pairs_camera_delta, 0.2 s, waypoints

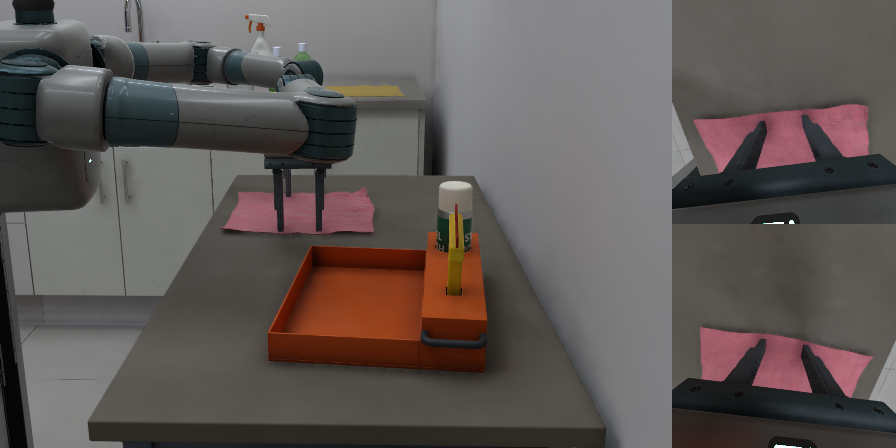R -72 1 1650, 1 96 30, -100 0 1, 64. L -71 -76 1897, 1 95 30, 100 0 -1, 64. Base. Camera 504, 0 -96 -30

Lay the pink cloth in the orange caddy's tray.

R: position x=+0 y=+2 z=+1 | L: position x=+0 y=+1 z=+0 rotation rx=+0.1 ry=+0.0 rz=+0.0 | base forward=+0 left=+0 turn_left=+0.0
